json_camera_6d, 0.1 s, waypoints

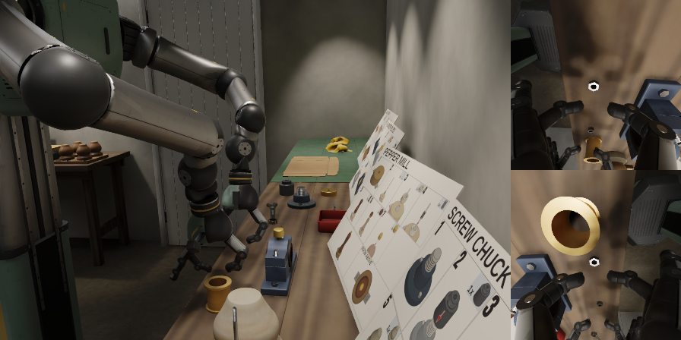R -77 215 885, 14 92 37, -97 6 22, 30, tips 0 -25 129, 23 94 136, 0 23 131, -23 94 136. L -37 182 1032, 0 100 0, 98 0 -20, 31, tips 0 25 128, 23 -94 136, 0 -24 130, -23 -95 135. Base. Camera 435, -4 -98 -21
{"right": {"position": [-0.077, 0.215, 0.885], "rotation": [-0.180, 0.391, -0.903, -0.973, 0.062, 0.221], "gripper": 0.030, "thumb": [0.000, -0.025, 0.129], "index": [0.023, 0.094, 0.136], "middle": [0.000, 0.023, 0.131], "ring": [-0.023, 0.094, 0.136]}, "left": {"position": [-0.037, 0.182, 1.032], "rotation": [0.203, 0.005, 0.979, 0.979, 0.003, -0.203], "gripper": 0.031, "thumb": [0.000, 0.025, 0.128], "index": [0.023, -0.094, 0.136], "middle": [0.000, -0.024, 0.130], "ring": [-0.023, -0.095, 0.135]}, "base": [0.000, 0.000, 0.000]}

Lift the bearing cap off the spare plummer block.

{"right": {"position": [-0.055, 0.179, 0.846], "rotation": [-0.174, 0.343, -0.923, -0.933, 0.243, 0.267], "gripper": 0.030, "thumb": [0.000, -0.025, 0.129], "index": [0.023, 0.102, 0.130], "middle": [0.000, 0.023, 0.131], "ring": [-0.023, 0.102, 0.130]}, "left": {"position": [-0.018, 0.129, 0.996], "rotation": [0.209, -0.002, 0.978, 0.978, 0.008, -0.209], "gripper": 0.032, "thumb": [0.000, 0.026, 0.128], "index": [0.023, -0.102, 0.130], "middle": [0.000, -0.024, 0.130], "ring": [-0.023, -0.101, 0.130]}, "base": [0.000, 0.000, 0.001]}
